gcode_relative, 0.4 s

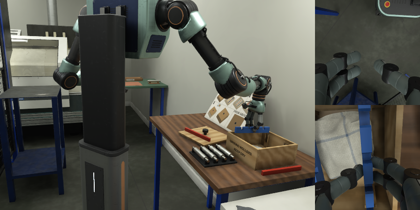R 451 -475 126, -5 4 -100, 64 77 0, 5, tips 0 -11 144, 12 11 146, -12 11 146. L 303 299 137, 0 0 -100, -100 0 0, 18, tips 0 18 145, 12 -17 147, -12 -17 147. Base. Camera -787 -681 525, 82 52 -24, 54 -84 3

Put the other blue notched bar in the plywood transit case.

T1 G91 G1 X2.9 Y-2.2 Z-10.2 A-1.6 B-2.5 C0.0 S0.0
T2 G91 G1 X0.0 Y0.0 Z0.0 A0.0 B0.0 C0.0 S18.0
